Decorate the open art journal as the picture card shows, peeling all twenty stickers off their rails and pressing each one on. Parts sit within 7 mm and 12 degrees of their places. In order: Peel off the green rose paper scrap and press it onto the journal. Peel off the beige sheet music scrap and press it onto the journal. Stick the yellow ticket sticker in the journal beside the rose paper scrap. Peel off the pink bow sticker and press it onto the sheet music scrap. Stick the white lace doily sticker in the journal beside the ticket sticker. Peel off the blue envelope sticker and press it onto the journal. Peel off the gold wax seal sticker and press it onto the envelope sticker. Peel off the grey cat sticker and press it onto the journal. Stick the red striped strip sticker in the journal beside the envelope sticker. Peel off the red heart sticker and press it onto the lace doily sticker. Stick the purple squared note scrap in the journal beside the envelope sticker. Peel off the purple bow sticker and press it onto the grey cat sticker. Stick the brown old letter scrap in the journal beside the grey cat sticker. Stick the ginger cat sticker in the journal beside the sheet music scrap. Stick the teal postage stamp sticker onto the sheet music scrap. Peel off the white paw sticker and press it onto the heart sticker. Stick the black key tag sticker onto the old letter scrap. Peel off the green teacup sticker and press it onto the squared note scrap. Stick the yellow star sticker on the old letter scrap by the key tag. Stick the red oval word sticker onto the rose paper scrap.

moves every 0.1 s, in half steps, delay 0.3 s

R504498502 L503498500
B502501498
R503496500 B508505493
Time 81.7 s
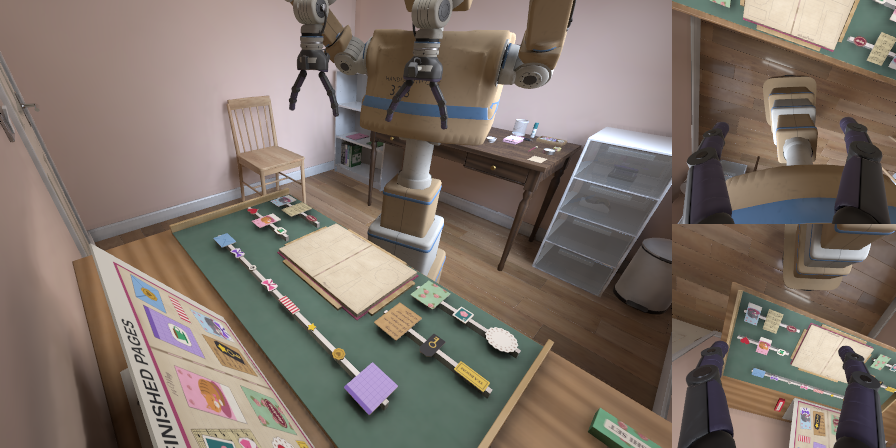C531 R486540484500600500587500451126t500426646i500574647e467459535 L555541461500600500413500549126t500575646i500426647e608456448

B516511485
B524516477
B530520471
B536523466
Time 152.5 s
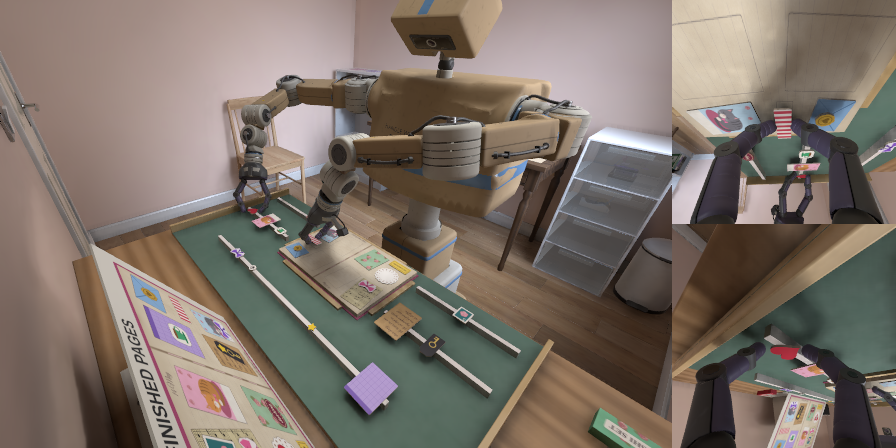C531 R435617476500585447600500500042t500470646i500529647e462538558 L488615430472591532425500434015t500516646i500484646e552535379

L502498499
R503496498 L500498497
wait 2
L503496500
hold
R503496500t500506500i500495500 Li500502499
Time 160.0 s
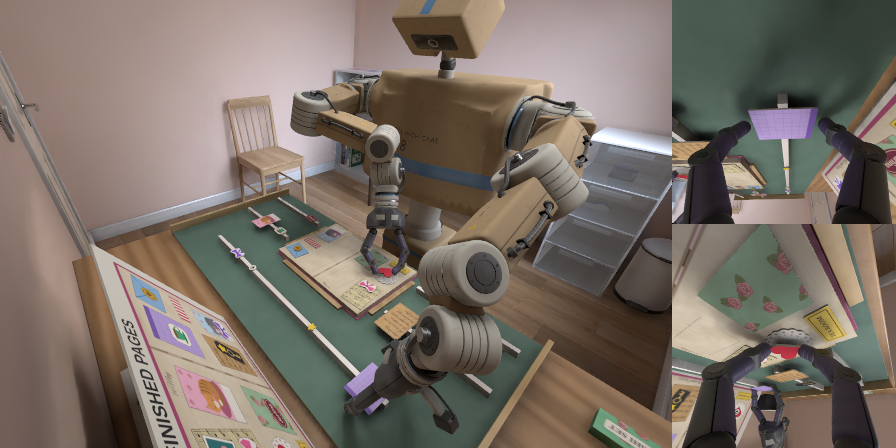C531 R533615398500585447600500500030t500477646i500523647e487536453 L519617326472591532425500434079t500549646i500452647e574538354

Rt500496500i500504500 Lt500501500i500501500
Lt500498500i500504500
Rt500498500 Lt500497500i500504500
hold
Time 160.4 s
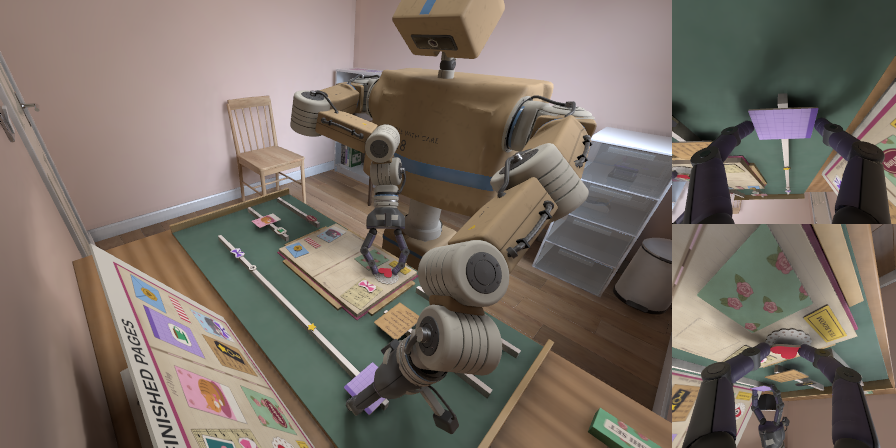C531 R533615398500585447600500500033t500476646i500525647e487536453 L519617326472591532425500434070t500544646i500457647e574538354

R500496503 Lt500497500i500504500
R494488502500500503500
R487482502500500507500 Li500505500
R478486501500500513500
R474496499500502513500
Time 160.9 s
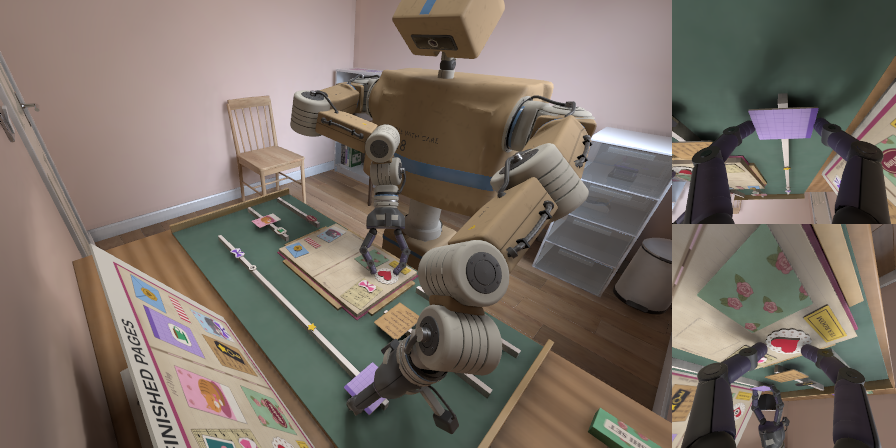C531 R533615398500585447600500500039t500472646i500528647e487536453 L519617326472591532425500434067t500543646i500459647e574538354

R480504500500502510500
R492508503
hold
R501502504
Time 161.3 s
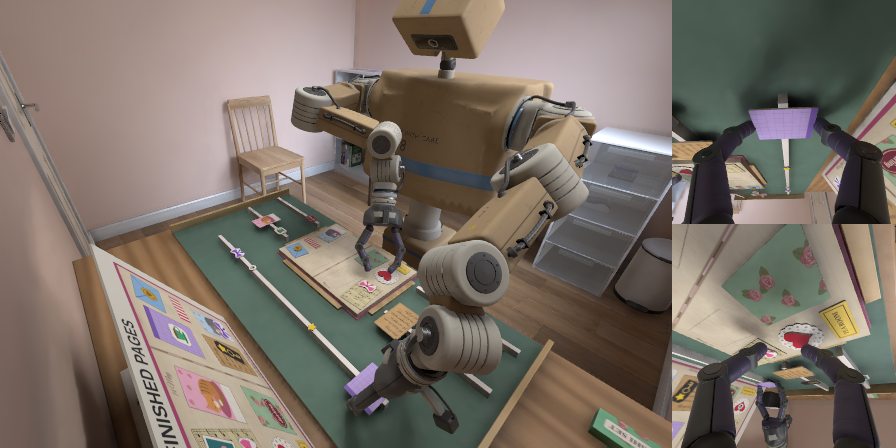C531 R529613398494585447600507499039t500472646i500528647e488533452 L519617326472591532425500434067t500542646i500459647e574538354

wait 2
R501488504t500502500i500498500 L502492506
R495476506500498500500t500503499i500496499 L502488506
R472476509500492500500i500496499 L504478505
R442486516503486500500t500503499i500497499 L503470510
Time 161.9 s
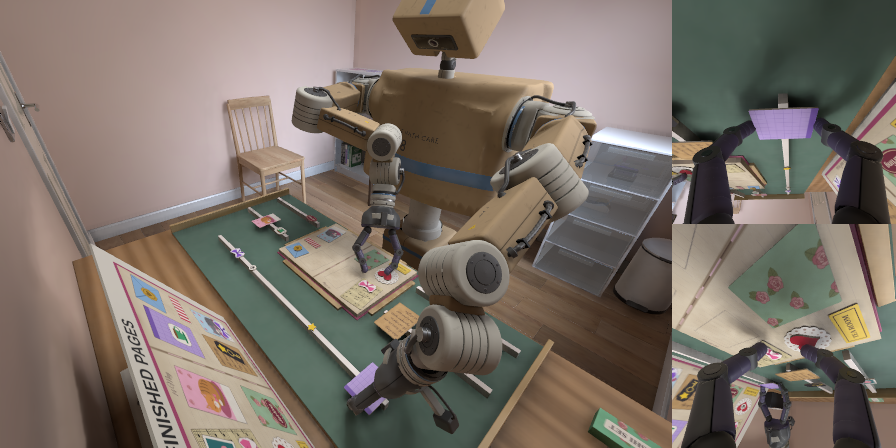C531 R528614398492584447600509499038t500472646i500527646e488534452 L519617326472591532425500434067t500542646i500459647e574538354

R418492521504480499500t500501500i500499500 L492476533
R404492525506478498500t500501500i500498500 L486486561500502500500
R398492527506476498500 L481490584
R398492527503476498500i500499500 L478490597500504500500
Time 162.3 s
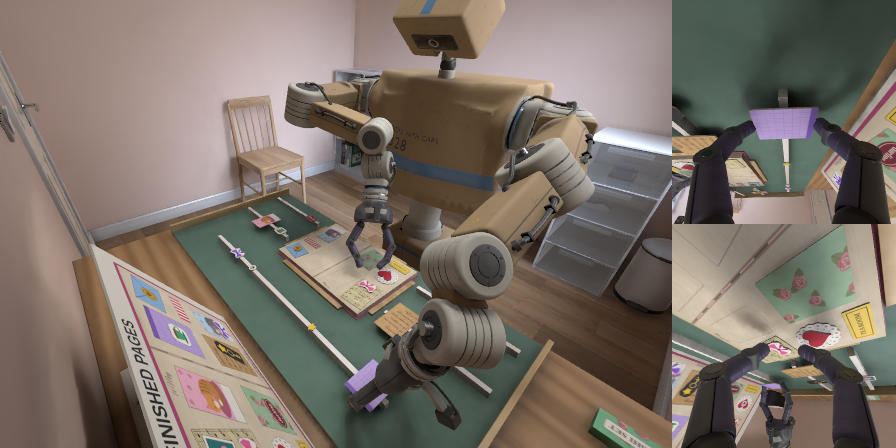C531 R522611399494585447600509504032t500475645i500524646e481531457 L519614326472590532425500434066t500542646i500459647e575535353

R396494525503476498500t500501500i500499500e440494590 L475490604
R395496527504476499500t500499501i500502501e453494580 L474492605
R396496525504474499500t500499501e466496568 L473492603500502500500
R396498525506474498500e475498554 L473494603500504500500
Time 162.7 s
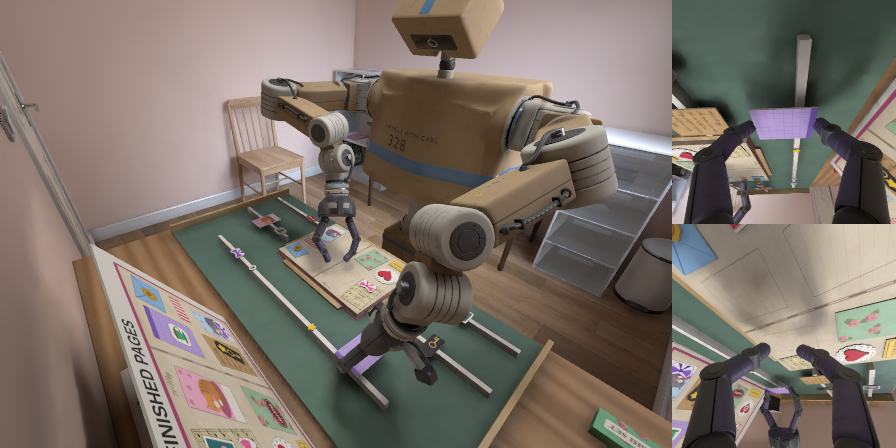C531 R502610403504587450598507520030t500476645i500522646e463531475 L515612341472591532425500434066t500542646i500459647e580530350

R395498524506476498500e483494538 L471494604
R396500525504476499500 L471498602e467502520
R398498524504476499500 L473498600502502499500
R399500526504476499500 L475498599500504500500
